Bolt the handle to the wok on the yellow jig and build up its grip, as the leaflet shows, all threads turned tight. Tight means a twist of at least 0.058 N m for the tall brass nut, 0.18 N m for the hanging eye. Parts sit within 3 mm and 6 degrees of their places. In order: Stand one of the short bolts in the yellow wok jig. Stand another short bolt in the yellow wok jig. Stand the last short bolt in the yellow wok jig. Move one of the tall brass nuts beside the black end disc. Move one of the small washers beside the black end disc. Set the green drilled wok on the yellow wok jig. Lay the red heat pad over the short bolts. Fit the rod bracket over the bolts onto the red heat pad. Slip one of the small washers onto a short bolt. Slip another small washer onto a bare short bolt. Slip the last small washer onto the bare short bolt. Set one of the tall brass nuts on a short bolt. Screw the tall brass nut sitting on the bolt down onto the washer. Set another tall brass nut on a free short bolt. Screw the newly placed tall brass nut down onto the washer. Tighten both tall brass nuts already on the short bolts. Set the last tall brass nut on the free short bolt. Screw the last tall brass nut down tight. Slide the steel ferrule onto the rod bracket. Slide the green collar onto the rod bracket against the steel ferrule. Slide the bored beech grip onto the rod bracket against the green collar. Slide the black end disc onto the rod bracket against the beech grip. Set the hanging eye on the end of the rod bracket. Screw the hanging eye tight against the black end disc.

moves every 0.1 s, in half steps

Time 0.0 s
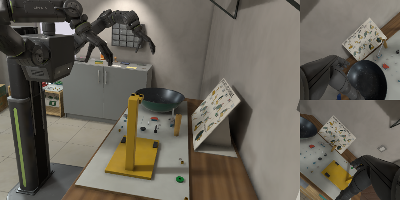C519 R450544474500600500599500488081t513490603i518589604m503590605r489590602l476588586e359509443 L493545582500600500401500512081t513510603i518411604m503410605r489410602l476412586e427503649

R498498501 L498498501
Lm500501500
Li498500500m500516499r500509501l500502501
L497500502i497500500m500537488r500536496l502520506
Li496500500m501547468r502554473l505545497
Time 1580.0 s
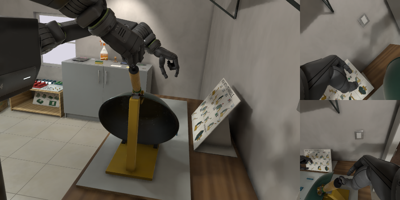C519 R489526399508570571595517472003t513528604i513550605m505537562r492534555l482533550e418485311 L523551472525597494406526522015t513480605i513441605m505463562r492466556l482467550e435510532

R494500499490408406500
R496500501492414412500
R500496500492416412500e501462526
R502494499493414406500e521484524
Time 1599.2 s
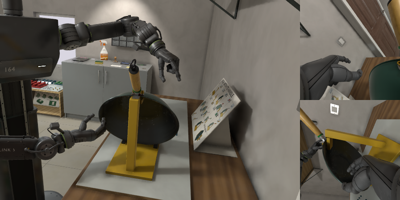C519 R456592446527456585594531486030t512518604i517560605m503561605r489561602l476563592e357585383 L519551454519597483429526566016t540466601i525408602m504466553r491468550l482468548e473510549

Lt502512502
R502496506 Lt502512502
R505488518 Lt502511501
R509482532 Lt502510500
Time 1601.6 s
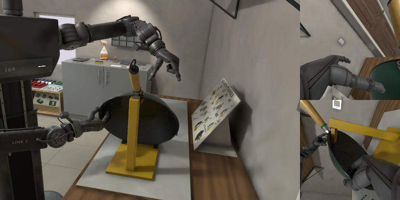C519 R460587456526456586594530487010t513527604i517549605m503550605r489552602l477551592e362588388 L519551454519597483429526566064t558514592i525408602m504466553r491468550l481468548e473510549

Rt500504500i500494500m500495500r500496500l500495500 Lt503500499
Rt500504500i500494500m500495500r500495500l500495500 Lt503500498
Rt500504500i500499499m500495500r500495500 Lt504500498
Rt500504500i500500499m500496500r500495500 Lt503500498
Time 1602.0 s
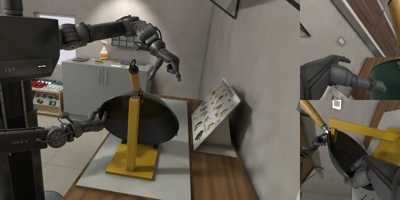C519 R460587456526456586594530486002t513531604i518546606m503546605r489547602l477545592e362588388 L520551454519597483429526566064t560513591i525408602m504466553r491468550l481468548e473510549

Rt500502499i500495498m500499499r500493500l500496500
Rt501507497i500492498m501498498r500499500l500495500 Lt503499499
Rt501511496i499490498m501497498r501497499l501498499
Rt501513496r501496498l502498499
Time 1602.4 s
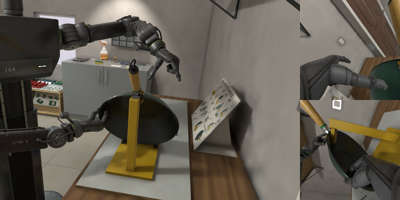C519 R460587456526456586594530486000t513531604i518544606m504544605r489544603l476543593e362588388 L520551454519597483429526566063t564513589i525408602m504466553r491468550l481468548e473510549

Rr501497499l501497499 Lt503499498
Rt501512496l500499500
Rl500498499 L489494495499502496500t501500499
L479486487501506490500t501500499
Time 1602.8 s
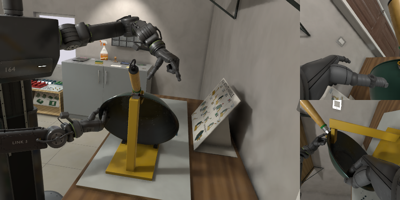C519 R460587456527456586594530486000t513532604i517544606m504544605r490544603l477543592e361588388 L519551453519597483429526566062t567512587i525408602m504466553r491468550l481468548e473510549

L465472476499510481500
L447458463498516472500
L433448453497520463500t501500500
L427444448498524461500
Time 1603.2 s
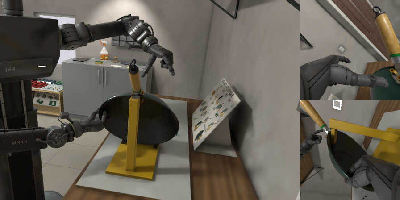C519 R460587456527456586594530486000t513532604i517544606m504544605r490544603l476543592e361588388 L514546449529594481437534570062t567512586i525408602m504466553r491468550l481468548e473509548

L423442446498526458500t501500499
L422444444498526458500t502499499e507474471
L422446444497526456500t502499499e507470467
L424452443498526458500
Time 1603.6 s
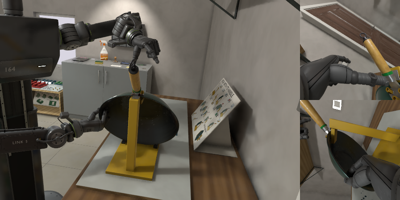C519 R460587456527456586594530486000t513532604i517544606m504544605r490544603l476543592e361588388 L501536438550582473461549578061t569511585i525408602m504466553r491468550l481468548e474505544

L425462444498526458500t503500498
L429476444498526458500t504499497
L436492447496524457500
L440504446497524459500t504499497
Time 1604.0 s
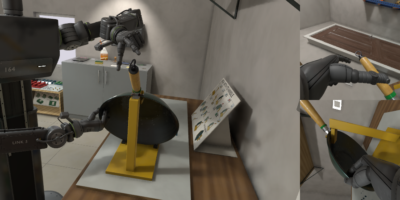C519 R460587456527456586594530486000t513532604i517544606m504544605r490544603l476543592e361588388 L490530429564568464486556581061t573510582i525408602m504466553r491468550l481468548e476503537

L458514451497520466500t504499497
L485520455499514477500e515508454
Rt502512496i500493498m500499500r500497498l502498499 L503518469t504499497
L505512482t504499497
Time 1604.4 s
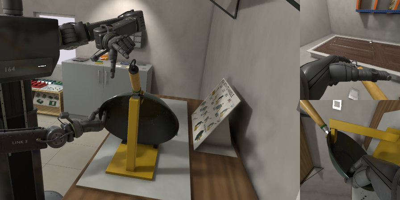C519 R460587456527456586594530486000t513532604i517544606m504544605r490544603l476543592e361588388 L486533421570557458502558581060t577509579i525408602m504466553r491468550l481468548e479504529

Lt503499497
Rl500499500 L497498499499500498500t503499497
Lt503498497
Lt502499499
hold
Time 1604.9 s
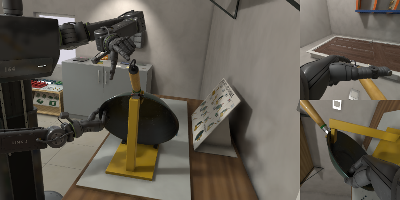C519 R460587456527456586594530486000t513532604i518544606m504544605r489544602l477543592e361588388 L487534420571556457503559581057t582507575i525408602m504466553r491468550l481468548e479505528

Lt501500499
Lt502500498
hold
Lt503499497
Lt503498497
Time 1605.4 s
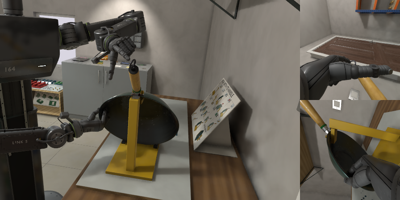C519 R460587456527456586594530486000t513532604i518544606m504544605r489544602l477543592e361588388 L487534420571556457503559581057t584507572i525408602m504466553r491468550l481468548e479505528

Lt503498497
Lt503498496
L497500499t503498496
L501504494
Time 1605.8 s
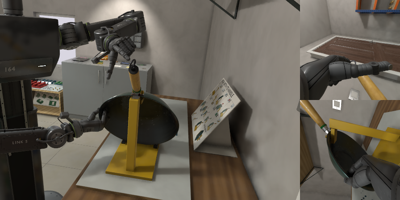C519 R460587456527456586594530486000t513532604i518544606m504544605r489544602l477543592e361588388 L487534420571556457503559581054t588504568i525408602m504466553r491468550l481468548e479505528

L507506488t501500499
L510508486t501499499
Ri500494498l499499499 L511508488
L509508489t502499498
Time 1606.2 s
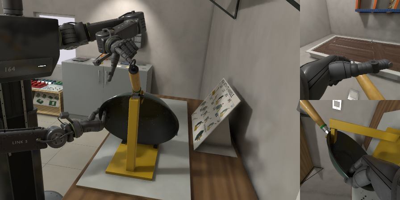C519 R460587456527456586594530486000t513532604i518544606m504544605r489544602l477543592e361588388 L489535418571556457503559581053t590503566i525408602m504466553r491468550l481468548e480506526

L511508491
L511508491t501500498
L509508489t502499497
L509506489t501499498
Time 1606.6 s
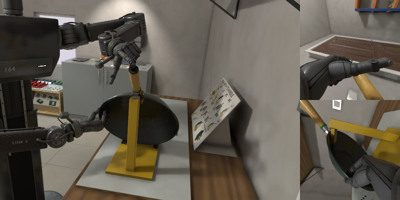C519 R460587456527456586594530486000t513532604i518544606m504544605r489544602l477543592e361588388 L491537416571556457503559581053t591502563i525408602m504466553r491468550l481468548e480507525

L508506490
L506504494t501499498
Lt501499499
hold
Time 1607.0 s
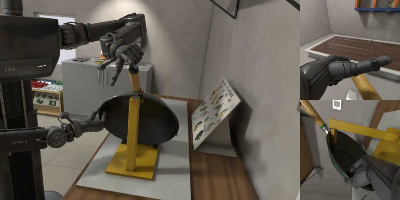C519 R460587456527456586594530486000t513532604i518544606m504544605r489544602l477543592e361588388 L493538415571556457503559581051t592501561i525408602m504466553r491468550l481468548e481508524

L496498501t501499499
Lt501499498
hold
Lt501500498
Lt501500499
Lt501499499
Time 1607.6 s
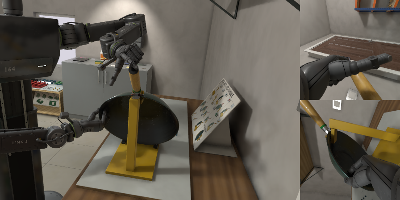C519 R460587456527456586594530486000t513532604i518544606m504544605r489544602l477543592e361588388 L493538415571556457503559581050t594500559i525408602m504466553r491468550l481468548e481508524

Lt501499498
L497498499501506504500t502498497
L499498498502512513500t502499497
L500498500502520521500
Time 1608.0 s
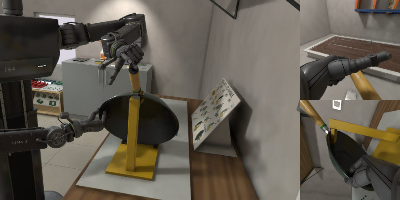C519 R460587456527456586594530486000t513532604i518544606m504544605r489544602l477543592e361588388 L493538414568558455504558581049t596498556i525408602m504466553r491468550l481468548e481508525

L500498500502524525500t502499496
L500498500502524525500t502499496e493492522
L499500498502524525500
L501500497502524525500t502498496
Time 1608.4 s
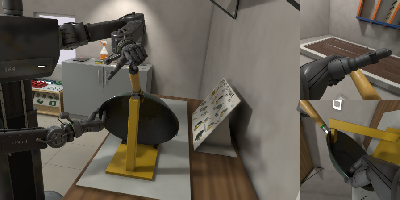C519 R460587456527456586594530486000t513532604i518544606m504544605r489544602l477543592e361588388 L493539414555566449506558581048t598497552i525408602m504466553r491468550l481468548e479507529

L501500497502526525500t502498496
L501500497502526525500t502498496
L499500498502526525500t502497496
L499498498502524525500t502497496
